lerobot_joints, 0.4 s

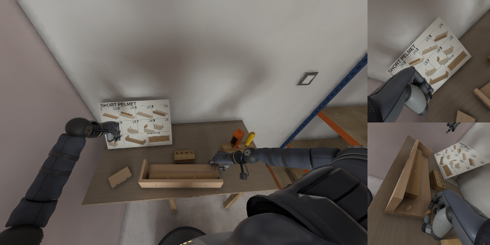R joints -1 72 -48 97 122 -13 -77, 360 -344 873, 7 8 -99, 69 71 11, 8, tips 18 30 106, 18 63 108, 7 44 73, -10 41 64, -21 39 58. L joints 42 21 -37 89 37 -75 7, 618 100 1073, 0 0 -100, -87 50 0, 0, tips 22 -44 81, 18 -48 125, 6 -43 75, -10 -40 66, -22 -39 60. Torso joints 891. Base. Camera 124 -33 1603, 63 -28 -72, -41 -91 0
{"right_j1.pos": -1.2, "right_j2.pos": 71.8, "right_j3.pos": -48.0, "right_j4.pos": 97.1, "right_j5.pos": 122.2, "right_j6.pos": -13.4, "right_j7.pos": -77.4, "right_grip.pos": 9, "right_thumb_x.pos": 17.5, "right_thumb_y.pos": 30.3, "right_thumb_z.pos": 106.2, "right_index_x.pos": 18.0, "right_index_y.pos": 63.5, "right_index_z.pos": 107.7, "right_middle_x.pos": 6.7, "right_middle_y.pos": 43.5, "right_middle_z.pos": 73.5, "right_ring_x.pos": -9.6, "right_ring_y.pos": 41.2, "right_ring_z.pos": 64.1, "right_little_x.pos": -21.1, "right_little_y.pos": 39.5, "right_little_z.pos": 58.4, "left_j1.pos": 42.1, "left_j2.pos": 21.0, "left_j3.pos": -37.4, "left_j4.pos": 89.2, "left_j5.pos": 36.9, "left_j6.pos": -74.5, "left_j7.pos": 7.1, "left_grip.pos": 0, "left_thumb_x.pos": 21.5, "left_thumb_y.pos": -44.3, "left_thumb_z.pos": 80.6, "left_index_x.pos": 17.6, "left_index_y.pos": -47.9, "left_index_z.pos": 124.6, "left_middle_x.pos": 6.0, "left_middle_y.pos": -43.5, "left_middle_z.pos": 74.5, "left_ring_x.pos": -10.4, "left_ring_y.pos": -40.3, "left_ring_z.pos": 65.9, "left_little_x.pos": -22.1, "left_little_y.pos": -39.0, "left_little_z.pos": 59.5, "t1.pos": 891.0, "forward.pos": 0.0, "left.pos": 0.0, "turn_left.pos": 0.0}

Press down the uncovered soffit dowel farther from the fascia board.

{"right_j1.pos": -1.0, "right_j2.pos": 73.2, "right_j3.pos": -48.4, "right_j4.pos": 98.7, "right_j5.pos": 121.9, "right_j6.pos": -12.8, "right_j7.pos": -76.1, "right_grip.pos": 9, "right_thumb_x.pos": 17.6, "right_thumb_y.pos": 30.2, "right_thumb_z.pos": 106.2, "right_index_x.pos": 18.2, "right_index_y.pos": 64.0, "right_index_z.pos": 107.7, "right_middle_x.pos": 6.6, "right_middle_y.pos": 43.6, "right_middle_z.pos": 73.7, "right_ring_x.pos": -9.6, "right_ring_y.pos": 40.2, "right_ring_z.pos": 65.1, "right_little_x.pos": -21.2, "right_little_y.pos": 39.5, "right_little_z.pos": 59.2, "left_j1.pos": 42.1, "left_j2.pos": 21.0, "left_j3.pos": -37.4, "left_j4.pos": 89.2, "left_j5.pos": 36.9, "left_j6.pos": -74.5, "left_j7.pos": 7.1, "left_grip.pos": 0, "left_thumb_x.pos": 20.8, "left_thumb_y.pos": -44.6, "left_thumb_z.pos": 80.3, "left_index_x.pos": 17.3, "left_index_y.pos": -48.3, "left_index_z.pos": 124.3, "left_middle_x.pos": 6.0, "left_middle_y.pos": -43.5, "left_middle_z.pos": 74.4, "left_ring_x.pos": -10.4, "left_ring_y.pos": -40.4, "left_ring_z.pos": 65.9, "left_little_x.pos": -21.9, "left_little_y.pos": -39.1, "left_little_z.pos": 59.4, "t1.pos": 891.1, "forward.pos": 0.1, "left.pos": 0.0, "turn_left.pos": 0.0}
